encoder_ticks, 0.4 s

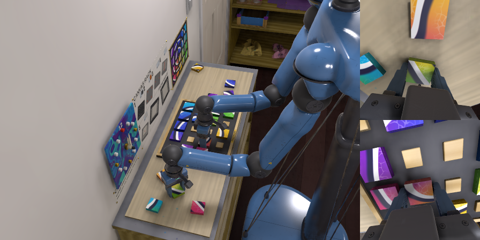R joints -33 16 88 0 -105 33, 460 33 34, 0 0 -100, 0 -100 0, 56. L joints 13 14 90 0 -104 -56, 509 311 23, 0 0 -100, -69 -72 0, 51. Torso joints 737. Base. Camera 162 1114 1299, 25 -66 -71, -95 -30 -6
1670,2233,3054,2048,857,2424,56,2190,2203,3073,2048,869,1410,51,737,0,0,2048

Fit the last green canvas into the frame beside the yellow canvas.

1671,2237,3084,2048,824,2422,56,2189,2207,3108,2048,830,1414,45,737,0,0,2048
